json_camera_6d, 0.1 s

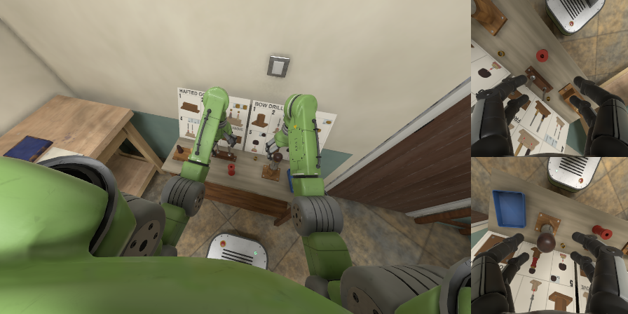R 195 -14 690, -1 54 84, -99 8 -6, 76, tips 18 -48 147, 18 44 147, -18 44 147, -18 -44 147. L -62 -48 714, -1 53 85, -85 45 -29, 74, tips 18 46 147, 18 -44 147, -18 -44 147, -18 44 147. Base. Camera 810, 0 -53 -85
{"right": {"position": [0.195, -0.014, 0.690], "rotation": [0.103, 0.840, -0.532, -0.995, 0.083, -0.061], "gripper": 0.076, "thumb": [0.018, -0.048, 0.147], "index": [0.018, 0.044, 0.147], "middle": [-0.018, 0.044, 0.147], "ring": [-0.018, -0.044, 0.147]}, "left": {"position": [-0.062, -0.048, 0.714], "rotation": [0.529, 0.722, -0.446, -0.848, 0.445, -0.287], "gripper": 0.074, "thumb": [0.018, 0.046, 0.147], "index": [0.018, -0.044, 0.147], "middle": [-0.018, -0.044, 0.147], "ring": [-0.018, 0.044, 0.147]}, "base": [0.000, 0.000, 0.000]}

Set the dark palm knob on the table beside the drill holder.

{"right": {"position": [0.203, -0.028, 0.696], "rotation": [0.172, 0.836, -0.522, -0.985, 0.147, -0.090], "gripper": 0.076, "thumb": [0.018, -0.047, 0.147], "index": [0.018, 0.043, 0.147], "middle": [-0.018, 0.043, 0.147], "ring": [-0.018, -0.043, 0.147]}, "left": {"position": [-0.040, -0.054, 0.713], "rotation": [0.060, 0.847, -0.528, -0.998, 0.051, -0.033], "gripper": 0.076, "thumb": [0.018, 0.047, 0.147], "index": [0.018, -0.043, 0.147], "middle": [-0.018, -0.043, 0.147], "ring": [-0.018, 0.043, 0.147]}, "base": [0.000, 0.000, 0.000]}
